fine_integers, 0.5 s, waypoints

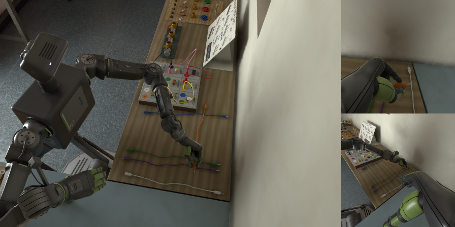R 323 -280 377, -31 39 -87, 77 64 1, 96, tips 15 -12 123, 21 106 124, 4 106 125, -13 107 122, -28 104 102. L 647 25 96, 29 -67 -68, -92 -40 0, 2, tips 15 -35 124, 16 -59 125, 7 -45 64, -10 -42 57, -22 -41 52. Base. Camera 698 -531 1247, -18 56 -81, 94 33 2
32281,-27977,37743,-11272,-24065,-3071,9600,1495,-1206,12306,2111,10567,12423,396,10634,12532,-1253,10670,12162,-2815,10437,10222,64652,2457,9597,21257,-13928,9214,152,1547,-3519,12379,1635,-5890,12487,691,-4452,6426,-986,-4244,5719,-2208,-4143,5179,0,0,0

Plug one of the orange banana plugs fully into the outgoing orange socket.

32287,-27983,37751,-11277,-24079,-3069,9600,1492,-1200,12307,2112,10562,12425,393,10631,12533,-1256,10666,12164,-2816,10434,10224,64669,531,28078,20498,-13475,10035,0,1561,-4032,12265,1709,-5324,12316,686,-4447,6388,-992,-4257,5703,-2179,-4148,5143,-6,16,-2
